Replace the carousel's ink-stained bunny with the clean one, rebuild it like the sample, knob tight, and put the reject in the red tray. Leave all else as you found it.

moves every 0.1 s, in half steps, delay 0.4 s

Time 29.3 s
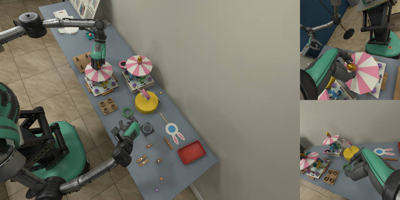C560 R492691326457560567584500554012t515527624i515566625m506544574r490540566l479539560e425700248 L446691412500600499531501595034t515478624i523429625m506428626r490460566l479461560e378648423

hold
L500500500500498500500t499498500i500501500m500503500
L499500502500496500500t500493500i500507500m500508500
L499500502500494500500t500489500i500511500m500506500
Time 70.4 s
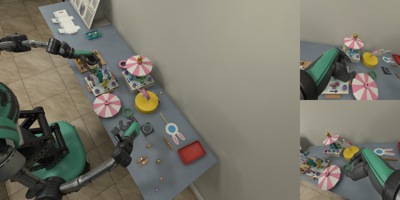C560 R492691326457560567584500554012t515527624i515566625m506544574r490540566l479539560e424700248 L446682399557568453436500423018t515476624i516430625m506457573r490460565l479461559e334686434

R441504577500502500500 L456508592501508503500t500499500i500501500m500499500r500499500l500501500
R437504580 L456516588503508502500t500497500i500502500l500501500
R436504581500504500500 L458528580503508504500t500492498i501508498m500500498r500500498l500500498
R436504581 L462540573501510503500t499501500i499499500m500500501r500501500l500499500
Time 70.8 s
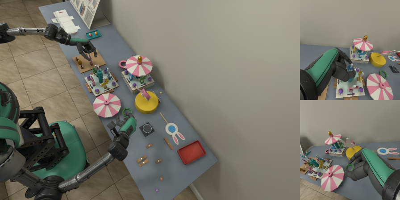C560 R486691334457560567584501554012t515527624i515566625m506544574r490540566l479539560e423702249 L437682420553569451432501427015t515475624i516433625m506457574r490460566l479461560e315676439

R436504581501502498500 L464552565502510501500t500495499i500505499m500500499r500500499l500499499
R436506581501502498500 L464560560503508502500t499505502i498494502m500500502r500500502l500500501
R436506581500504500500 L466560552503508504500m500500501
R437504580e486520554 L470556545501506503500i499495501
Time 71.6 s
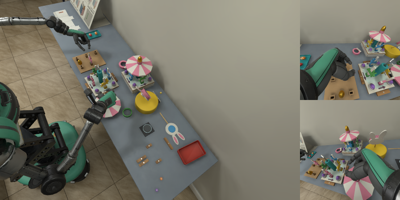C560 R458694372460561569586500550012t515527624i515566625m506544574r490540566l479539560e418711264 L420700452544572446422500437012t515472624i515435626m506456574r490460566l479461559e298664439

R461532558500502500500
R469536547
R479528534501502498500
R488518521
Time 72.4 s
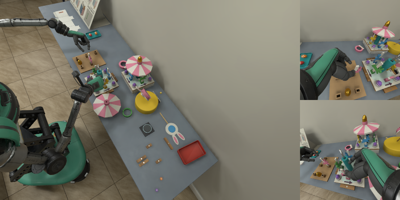C560 R441703397462560570588500548012t515527624i515566625m506544574r490540566l479539560e411716280 L418704455542573446421500438012t515473624i515434625m506456575r490460566l479461559e298665438

R497500501
R493504505e503500499 L504506493
R487512511500498500500e508498498 L510514487
R482520520e511496497 L518522480500498500500
R477524524500498500500t500504500i500498500e504498505 L522526478t500496500i500503500
R481522522500498500500t500506500i500496500 L518522480t501494500i501505500
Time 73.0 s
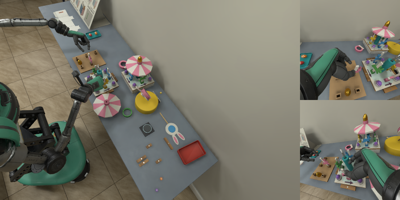C560 R441703397462560570588500547012t515527624i515566625m506544574r490540566l479539560e410716281 L418704455542573446421500438012t515473624i515434625m506456575r490460566l479461559e298665438

R487516516t500506500i500496500 L510516487i501505500
R492506510t500505500i500496500 L504508493t500495500i500505500
Rt500504500i501495500 Lt500495500i500505500
Rt500504500 Li501505500
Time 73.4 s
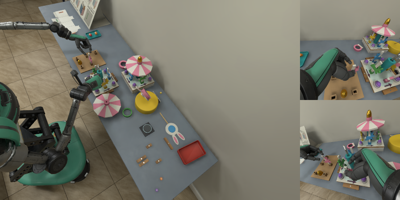C560 R437707401461560570587500549011t515528624i515565625m506544574r490540566l479539560e411715281 L421709451543573446422500437011t515472625i515435625m506456575r490460566l479461559e300668438

R501500498t500505500i501495500 Lt500495500i501506500
Rt500505500i500496500 Lt500495500i501505500
Rt500505500i500495500 Lt500499499i500502499
Rt500503499i500497499 Lt500495497i501506497m500500499r500500499
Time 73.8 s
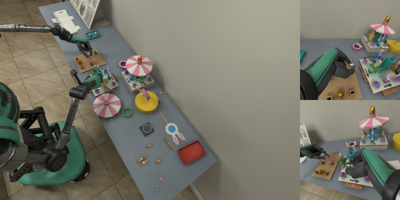C560 R435709404461560570587500549002t515535624i516560625m506544574r490540566l479539560e410716283 L423711449543573446422500437001t515465625i516441626m506456575r490460566l479461559e301670438

Rt500507497i501493497m500500498r500500498l500500498 Lt501490496i502510496m500500497r500500497l500500497
R500498500t501511495i502489495m500500497r500500497l501500497 L500496500t501488496i502511496l501500497
R500496500m500500497r500500497 L500494500m500500497r500500497
R500490500t501512496i502489496m500500497r500500497l501501497 L500490500m500500497r500500497l501499498
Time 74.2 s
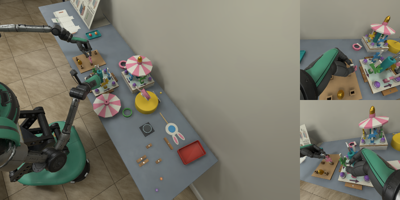C560 R435709404461560570587500549000t515539625i516557626m506544574r490540566l479539560e410716282 L423711449543573447422500437000t515463625i516445626m506456575r490460566l479461559e301670438

R500486500m500500497r500500497 L500486500m500500497l500500498
R500478500m500500497r500500497l500500498e514492503 L500480500m500500497r500500497l500500498
R500474500t501511496m500500497r500500497l500500498e522490501 L500474500m500500497l500500498
R500474500e524488502 L500472500m500500497r499500497l500499498
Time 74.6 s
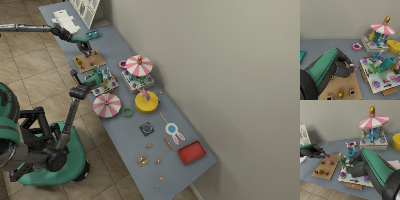C560 R435709404461560570587500549000t515539624i516555625m506544572r490540564l479539557e410716283 L423710449543573447422500437000t515462624i517446625m506456571r491460563l479461557e301670438

R500478500m500500497r500501497l500501498e522490501 L500476500
L500486500m500500497r500499498l500499498
R501496498m500500497l500501498
Rm500500497r499501499
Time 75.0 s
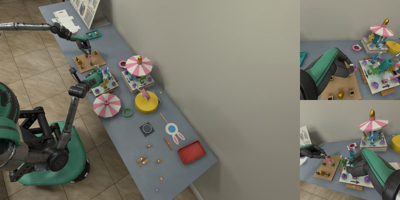C560 R435705404461560570587500549000t515540624i516556625m506544568r490540560l479540554e413714283 L423706449543573447422500437000t515462624i517446625m507456567r491460560l479460554e301668438

R500498500 Lm500499499r500499499l500499499
R500496500 L500496500
R500482500m500501499r500501499l500501500 L500486500
R502466497500498500500 L499474497t502490497r499499499
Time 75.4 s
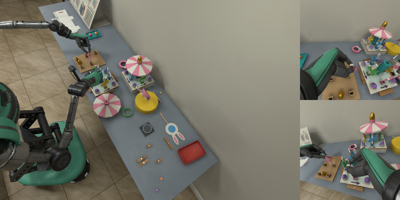C560 R435702404461560570587500549000t515540624i516556625m506544565r490541557l479541552e416713283 L423703449543573447422500437000t515462624i517446625m507456564r490459558l479459552e301667438

R512458475 L497468477
R525458447 L495470456
R536462424500498500500 L493480434
R544470408 L492490420
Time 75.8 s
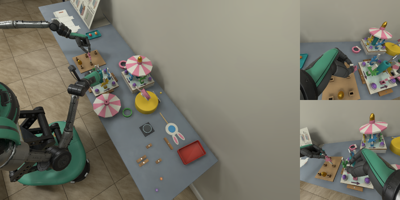C560 R435700404461560570587500549000t515540624i516556625m506544563r490542557l478541551e417713284 L423702449543573446422500437000t515462624i517446625m507455563r490458557l478458551e301667439

R549478404499498502500 L497496416
R554484407499496502500 L507498417500502500500
R561492411 L520504419
R568496414 L531506423
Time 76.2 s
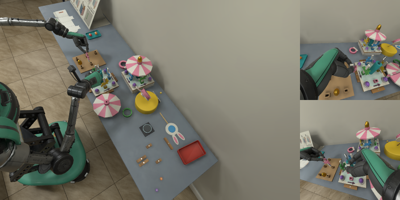C560 R440692393460560569587500550000t515540624i516556625m506545562r490542556l478542551e421711278 L421697441543573447422500437000t516462624i517446625m507455563r490458556l478458551e298661439

R572500416502498501500 L540508428
R574504417 L544510433e556568494
R575506418500498500500 L538514444
R575506418 L525518459
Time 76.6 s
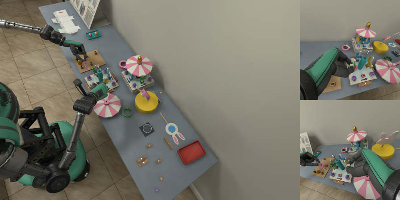C560 R452688373459561568586500551000t515540624i516556625m506545562r490542556l478542551e423707261 L423697423542573447422500438000t516462624i517446625m507455563r490458556l478458551e298663439

R575506418500498500500 L514518476
R573506419500496500500 L507514488
R572506421 L503508495
R568504428
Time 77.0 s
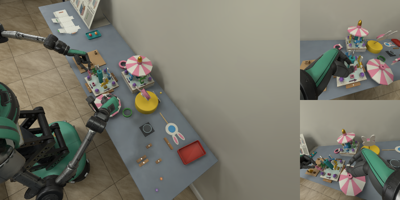C560 R468689354458560568585500552000t515540624i516556625m506545562r490542556l478542551e422702248 L431699408542573446422500438000t516462624i517446625m507455563r490458556l478458551e309677437

R551504446
R531502465
R514500483
hold
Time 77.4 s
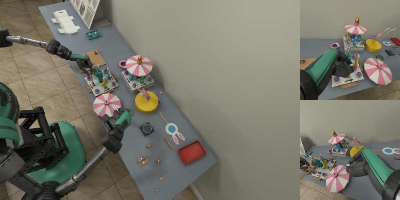C560 R484690336457560567584500554000t515540624i516556625m506545562r490542556l478542551e423698243 L433702405542573446422500438000t516462624i517446625m507455563r490458556l478458551e311681436

hold
L500500500
hold
L502504501502498501500
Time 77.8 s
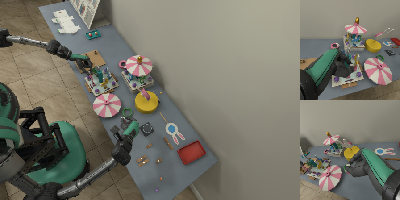C560 R491691328456560567584500554000t515540624i516556625m506545562r490542556l478542551e425696242 L433702405542573446422500438000t516462624i517446625m507455563r490458556l478458551e311681436

L504508500501494503500
L504508500501492503500
R500500500500498500500 L503510499
L500510500500498500500
L500510500500498500500
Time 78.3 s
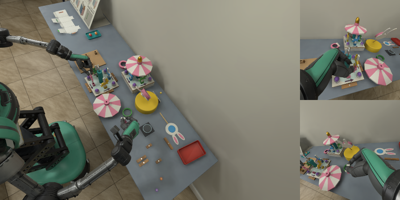C560 R491691328457560567584500554000t515540624i516556625m506545562r490542556l478542551e425696242 L433703405542574447422500437000t516462624i517446625m507455563r490458556l478458551e312681436

L498510499
L498512499
L500512500
L501510498
